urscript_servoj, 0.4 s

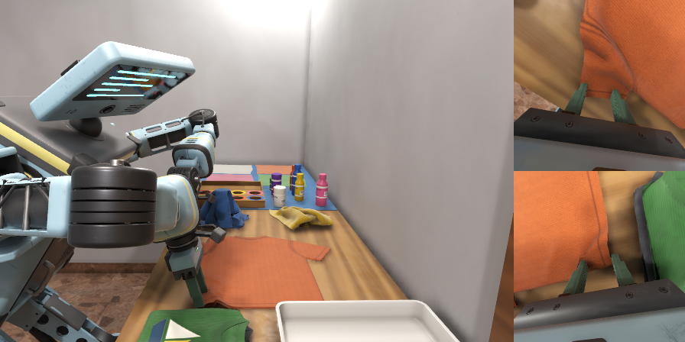R joints 138 35 -114 132 -107 73 -80, 423 -131 18, 27 -1 -96, -1 -100 1, 44. L joints 142 28 -116 133 88 -69 129, 360 107 16, 6 2 -100, 45 -89 0, 43. Torso joints 306. Base. Camera 518 -820 455, 3 98 -22, 100 -3 2
servoj([2.4099, 0.6119, -1.9842, 2.3100, -1.8749, 1.2797, -1.3911]) # right
rq_move(153) # right
servoj([2.4789, 0.4896, -2.0198, 2.3277, 1.5315, -1.2017, 2.2547]) # left
rq_move(154) # left
set_torso([0.306])
set_base([0.000, 0.000, 0.0000])

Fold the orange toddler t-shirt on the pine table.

servoj([2.4389, 0.6405, -1.9530, 2.2778, -1.7494, 1.2597, -1.5832]) # right
servoj([2.4958, 0.5170, -1.9904, 2.3185, 1.5959, -1.2079, 2.1084]) # left
